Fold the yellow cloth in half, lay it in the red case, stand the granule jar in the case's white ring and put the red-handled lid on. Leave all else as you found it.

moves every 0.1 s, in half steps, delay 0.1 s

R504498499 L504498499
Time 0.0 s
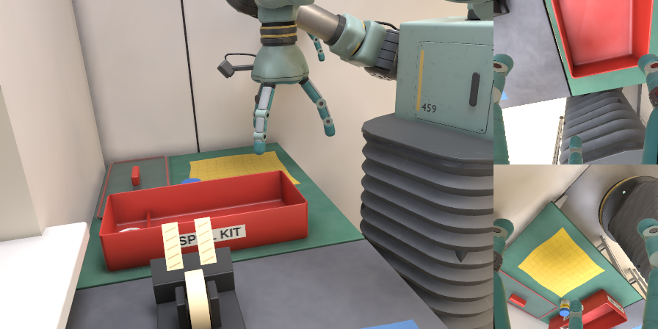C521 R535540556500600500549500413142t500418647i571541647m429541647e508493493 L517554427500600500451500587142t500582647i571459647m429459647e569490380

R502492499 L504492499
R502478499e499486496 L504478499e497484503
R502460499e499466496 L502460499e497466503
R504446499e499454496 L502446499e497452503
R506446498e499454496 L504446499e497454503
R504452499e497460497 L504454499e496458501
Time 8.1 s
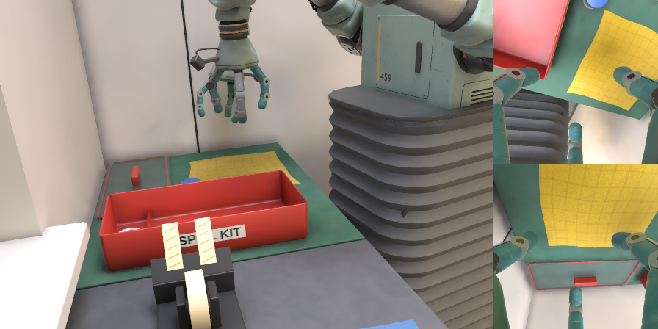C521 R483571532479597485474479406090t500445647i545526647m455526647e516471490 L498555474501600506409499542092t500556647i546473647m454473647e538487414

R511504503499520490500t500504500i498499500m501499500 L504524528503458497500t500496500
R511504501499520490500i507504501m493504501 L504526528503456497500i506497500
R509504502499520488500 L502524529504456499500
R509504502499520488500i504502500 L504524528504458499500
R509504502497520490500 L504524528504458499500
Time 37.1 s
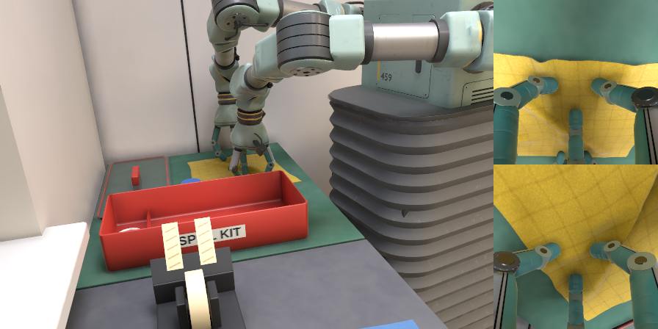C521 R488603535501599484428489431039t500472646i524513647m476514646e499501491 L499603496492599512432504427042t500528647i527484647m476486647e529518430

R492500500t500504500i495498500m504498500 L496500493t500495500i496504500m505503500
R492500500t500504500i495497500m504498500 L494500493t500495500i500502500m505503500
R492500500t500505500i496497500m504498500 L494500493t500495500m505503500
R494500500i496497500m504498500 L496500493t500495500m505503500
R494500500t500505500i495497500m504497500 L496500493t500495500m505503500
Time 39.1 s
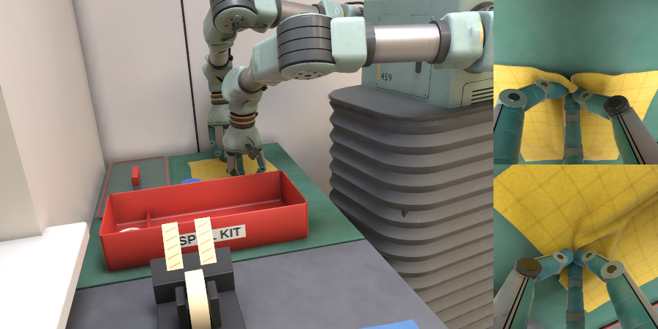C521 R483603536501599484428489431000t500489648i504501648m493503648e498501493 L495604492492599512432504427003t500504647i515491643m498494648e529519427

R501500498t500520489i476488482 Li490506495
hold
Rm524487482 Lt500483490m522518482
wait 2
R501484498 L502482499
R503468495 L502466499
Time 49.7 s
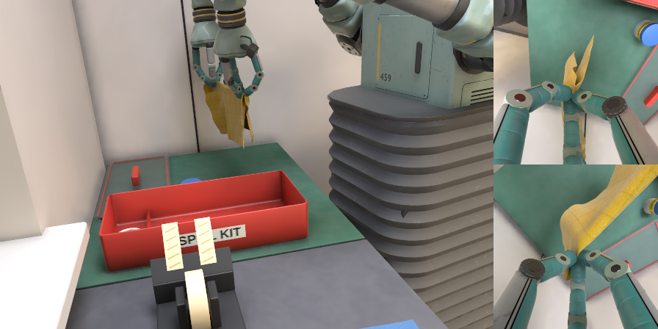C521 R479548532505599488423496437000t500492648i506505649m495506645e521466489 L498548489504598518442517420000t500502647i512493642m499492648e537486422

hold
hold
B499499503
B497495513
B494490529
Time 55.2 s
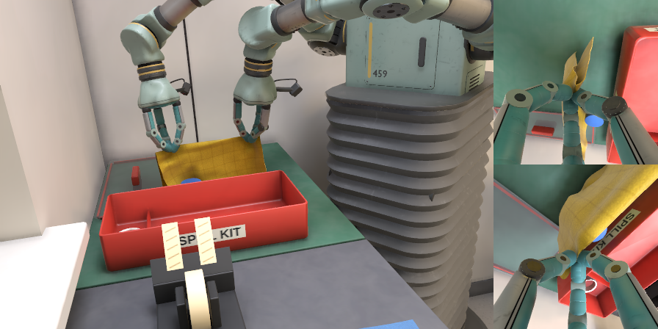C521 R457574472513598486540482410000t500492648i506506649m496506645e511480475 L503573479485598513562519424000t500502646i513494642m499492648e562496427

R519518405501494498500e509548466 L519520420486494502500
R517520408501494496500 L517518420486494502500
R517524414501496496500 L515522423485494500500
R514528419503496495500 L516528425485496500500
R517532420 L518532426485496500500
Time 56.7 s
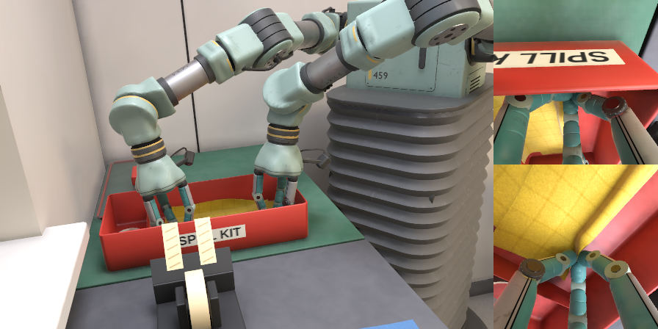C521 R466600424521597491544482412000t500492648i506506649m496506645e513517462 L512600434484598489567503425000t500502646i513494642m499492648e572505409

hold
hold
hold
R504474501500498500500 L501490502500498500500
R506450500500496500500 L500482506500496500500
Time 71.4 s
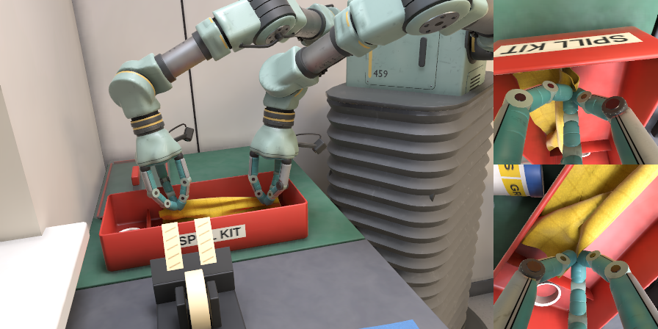C521 R463591438520597489537482409000t500493648i506506649m496506645e515507462 L510593441482598491560504420000t500502646i513494642m499492648e571502411

R509534466500496500500 L509524473
R509532466 L509526474e505518488
R508530471 L510524476498498501500
R508518483 L508516483
R505506495
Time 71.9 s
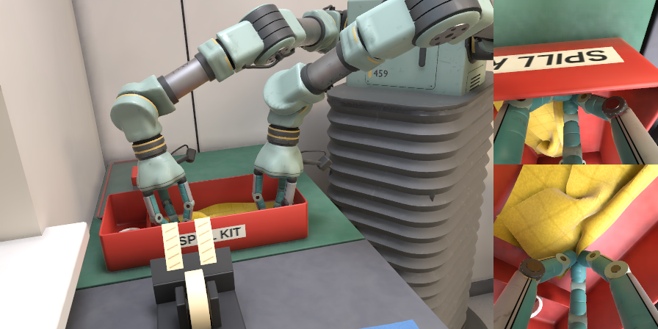C521 R465600429521597490539482410000t500493648i506506649m496506645e514516461 L511600435482598490562503421000t500502646i513494642m499492648e572505408

Lm521520482
hold
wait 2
R502498501t500516490i479485484m513489490 L503498503t500486491i491503496m519515484
Rt500504495i492493492m502495496 L502498506t500500497i497500500m505507493
Rt500490498i508502497m489503501 L502498506t500514500i504496503m488497498
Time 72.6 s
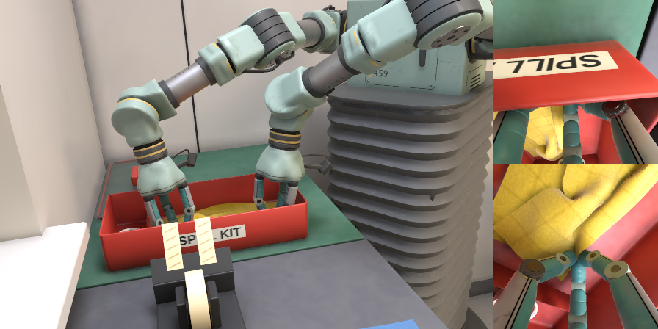C521 R465601428520597489539482410000t500493648i506506649m496506645e514517461 L512601434482598490562503422000t500502646i513494642m500492648e573506408

Rt500485499i514506498m484506502 L502498506t500519501i507494504m482494499
Rt500485500i516508499m482507503 Lt500514500i508494504m480493500
Rt500491501i511506501m490505502 Lt500510500i505497502m487497501
Ri504502501m497502501 L502496499t500507501
Rt500498501 Lt500507501
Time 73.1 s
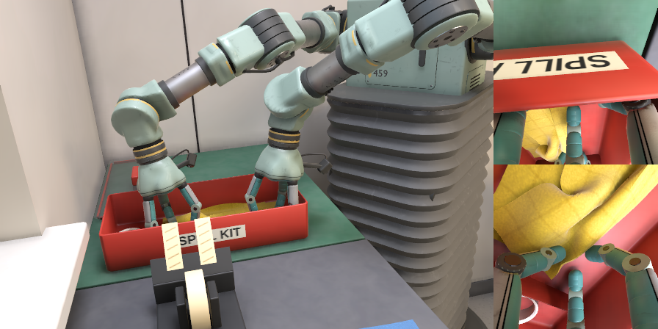C521 R465601428520597489539482410030t500477646i520511646m480511646e514517461 L511601435483598490562503422026t500518646i519489646m481487646e572506409

Rt500501500i497499499m503498499 Lt500506501m500501500
Rt500506498i493496497m508495497
Rt500507498i492495496m509495496
Rt500504499i495497498m506497498
Ri499499500m501499500 Lt500501500
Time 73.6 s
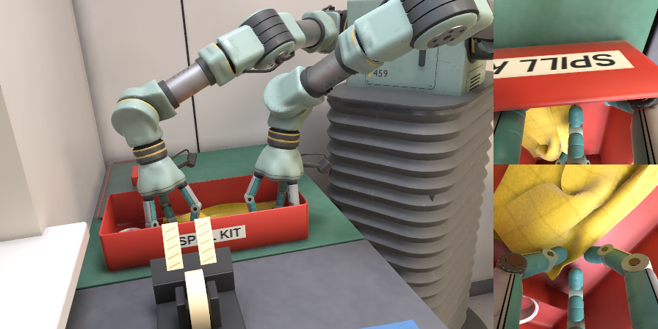C521 R465601428520597489539482410019t500482645i515509644m485508645e514517461 L511601435483598490562503422031t500525647i520489646m480489646e572506409

Rt500499501i502501502m498501502
Lt500501500
R504492501t500498501i502501501m497502501 L502494501t500499500
R504486501t500499501i502501501m498501501 L502490506
R502476501499494498500 L501476510504500501500
R502466501501486496500 L500460508511500501500t500499500
R510460505500476492500t500496501i504502501m496502501 L500436500515502500500
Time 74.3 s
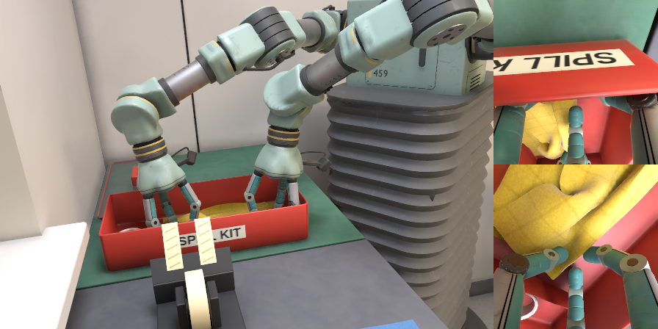C521 R465599428521597489540482410021t500481646i516509646m484509646e514516461 L511600436483598490562503422030t500524647i520489646m480489646e572505409

R526460511501468489500 L503416489518502499500
R543468519502462491500 L507406479518502499500
R555482526502460493500m498501500 L509408473516502499500
R551498531505464495500 L517424472512502499500
R531514535507470496500 L524446476
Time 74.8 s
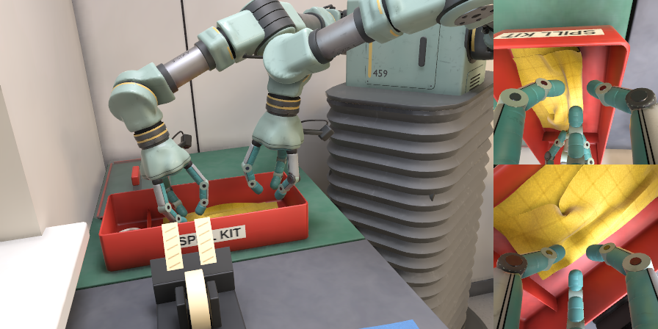C521 R472592431529596497560479423029t500477647i520511646m481511647e515510461 L512581433483598504561513422030t500523647i520489646m480489646e581498402

R512522536508474500500 L533466478502502499500
R503528539511476501500 L536476481
R500526537509478502500 L539478483498502499500
R500524537506484500500 L541478482
R499506534502490501500 L538478481
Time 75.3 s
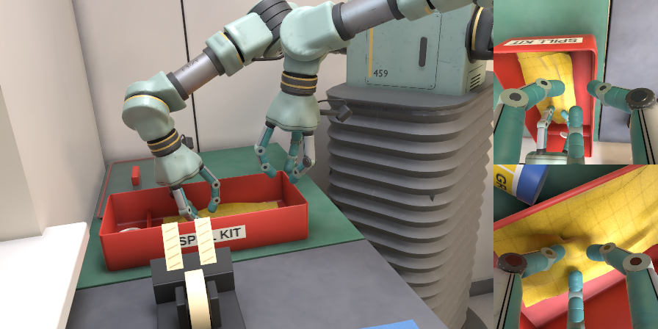C521 R475598440529595510576483437030t500477647i520511646m480511647e518512459 L519573428484598506560515422030t500523647i520489646m480489646e590492397

R499484527 L537482483
R499452517496502501500 L534482486500502500500
R501418510492504500500 L530484487
R498396513490506503500 L526486488
R495390520488506503500 L526486490
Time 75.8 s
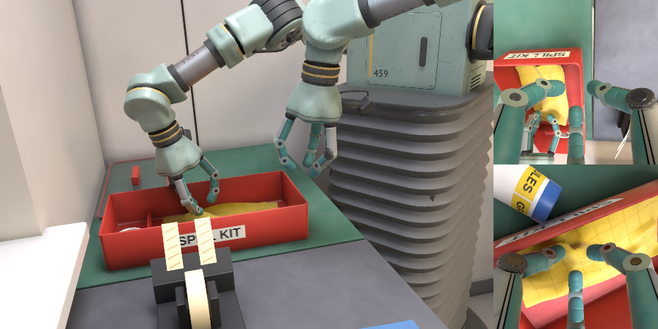C521 R475592445528595510578483440029t500477647i520511646m480511647e519506460 L527568423484598506560515421030t500523647i520489646m480489646e598489393

R485410542490508507500 L526486490498500499500
R475442572493508510500 L524486489
R470472590496508514500 L519488493
R470488590498506515500 L515490494500502500500
R478492567498504513500 L512492497
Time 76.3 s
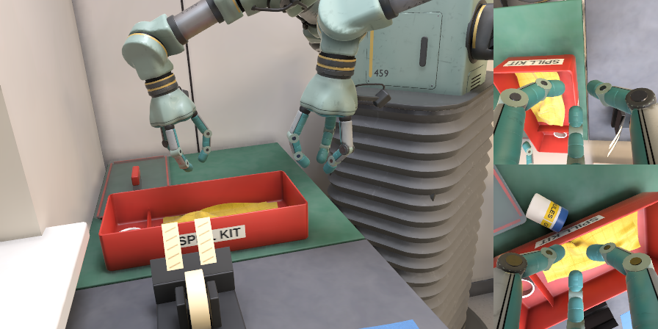C521 R470574457522598501576484437030t500477647i520511646m480511647e523490463 L532566421484599505559514421030t500523647i520489646m480489646e604487392

R490494536
R498496513501502502500
R501498502
hold
hold
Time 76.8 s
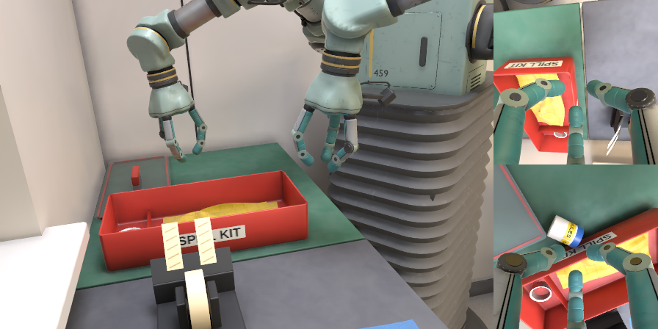C521 R467574465516599500575487435030t500477647i520511646m480511647e522488464 L534565420484599505559514420030t500523647i520489646m480489646e605486391

hold
L501498502
L499498504
hold
hold
hold
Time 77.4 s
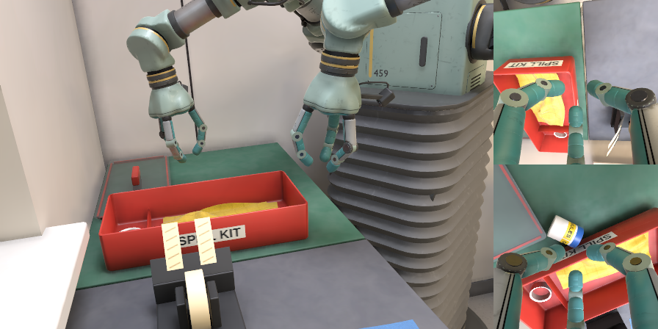C521 R467574465516599500575488435030t500477647i520511646m480511647e522488464 L533565420484599505559514420030t500523647i520489646m480489646e605486391

R501502502499514498500t500497499i503502500m497502500e488506503
R499506504501530496500
R499510504501538496500t500497500
R499512504501540496500
R499512504501540496500
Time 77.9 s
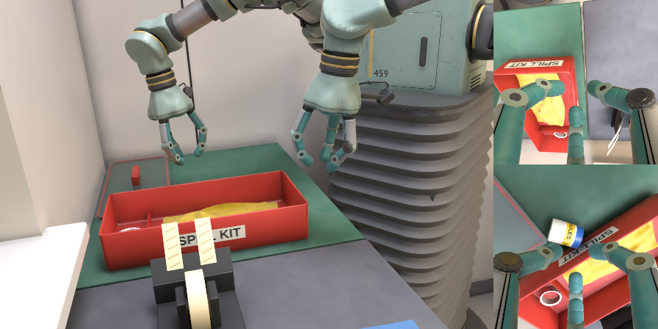C521 R466575465518598497561486422036t500474646i523513647m477513647e521489464 L533565420484599505559514420030t500523647i520489646m480489646e605486391

R499512504501540496500
R499510504501540496500
R499512504503540495500
R499510504503540495500
R499512504501540496500e491520498
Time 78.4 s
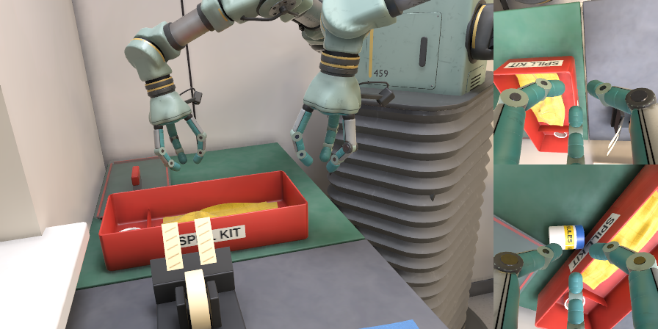C521 R466579466521598492532486406037t500474647i523513647m477513647e519494463 L533565420484599505559514420030t500523647i520489646m480489646e605486391

R499510502501540496500e490516501
R499512504501538496500
R499510504501538496500
R501512504501538496500
R501512502501536498500
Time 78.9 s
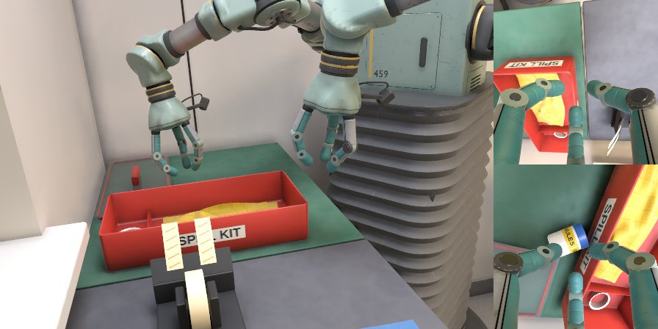C521 R465582466521597486499486401037t500474647i523513647m477513647e517497463 L533565420484599505559514420030t500523647i520489646m480489646e605486391

R501516502501530498500
R501526504501518498500
R501538502
R501544502
R501542502
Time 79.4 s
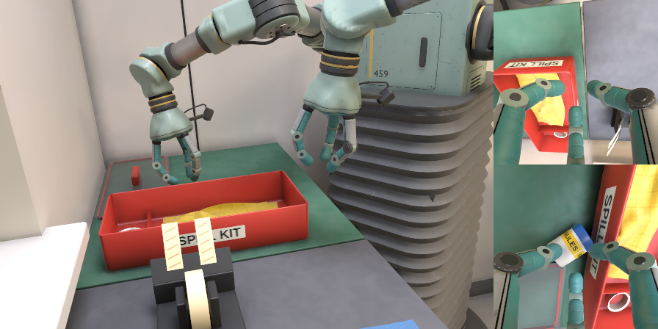C521 R465589466520597484482487403037t500474647i523513647m477513647e517503462 L533565420484599505559514420030t500523647i520489646m480489646e605486391

R501526502
R502510501
hold
hold
hold
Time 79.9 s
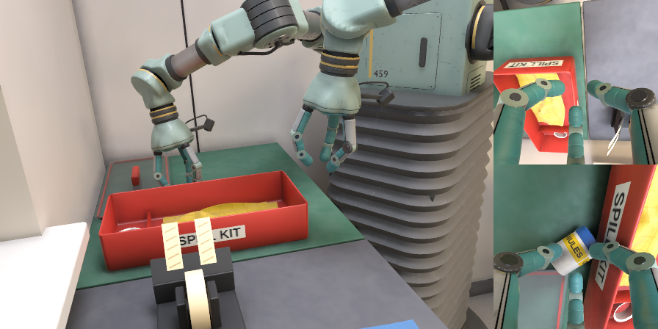C521 R465594466520597484482487402037t500474647i523513647m477513647e516508461 L533565420484599505559514420030t500523647i520489646m480489646e605486391

R501500502
R501504502
R501508502
R502508501
R503506503i499499500
R503502503i498499500
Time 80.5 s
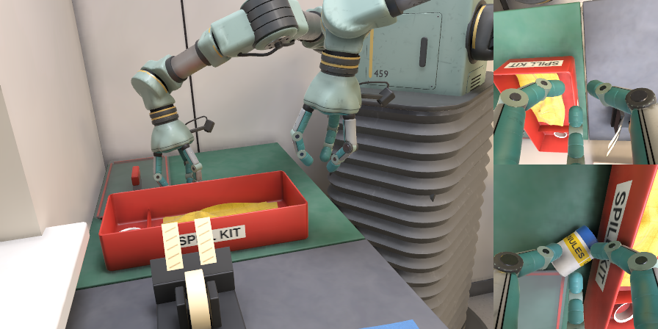C521 R465594466520596483482487403038t500474647i524514646m477513647e516509461 L533565420484599505559514420030t500523647i520489646m480489646e605486391

R503502512501498502500
R510502526501494502500i497498501
R516502541501492502500
R518502547500490500500
R516502549502490499500i496498499m500497500
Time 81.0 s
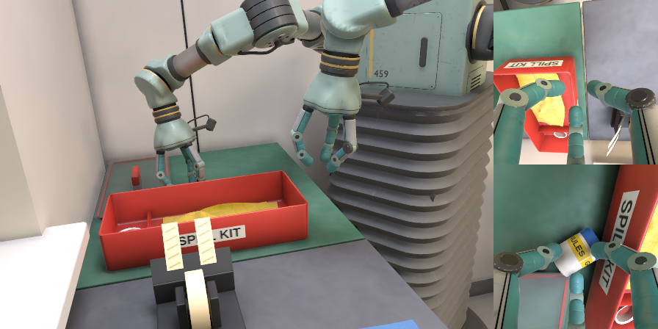C521 R466594469520597483485486402039t500474647i524514647m477516647e516507461 L533565420484599505559514420030t500523647i520489646m480489646e605487391

R512500549502488499500m501497500
R509498552502488499500i500500499
R502500560500486500500i501501500
R498500565500486500500
R492500567500486500500
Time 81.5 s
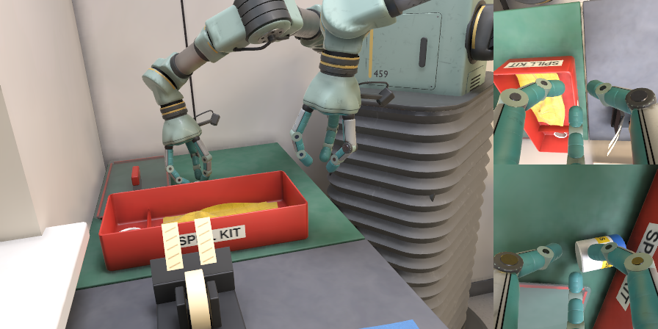C521 R468595482522597486494487401035t500474647i521512646m478513647e512505464 L533565420484599505559514420030t500523647i520489646m480489646e605486391

R488502568500486500500
R488502568500484500500
R490502565500484500500
R490500565501486502500
R490500565502486501500
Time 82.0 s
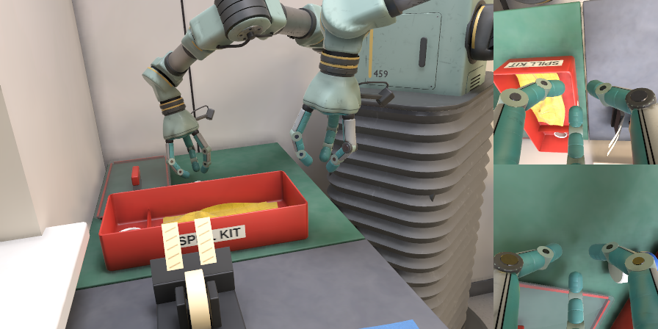C521 R466596498523596488507486401035t500474647i522513647m478513647e503504471 L533565420484599505559514420030t500523647i520489646m480489646e605486391

R490500565502486499500
R492500550500488500500
R498500528
R500498508
hold
